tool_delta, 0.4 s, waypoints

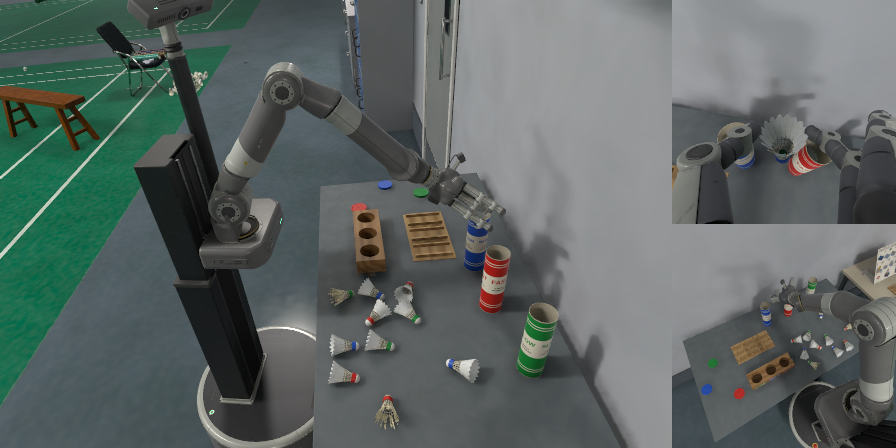R 366 790 1128, 84 55 1, 9 -12 -99, 59, tips 0 -43 176, 30 113 167, 0 39 178, -30 106 171. Base. Camera 1133, -6 59 80, 100 9 0

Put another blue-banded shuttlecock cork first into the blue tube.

R530420512494518514485t500504499i500500500m500493499r500501500 B500500500
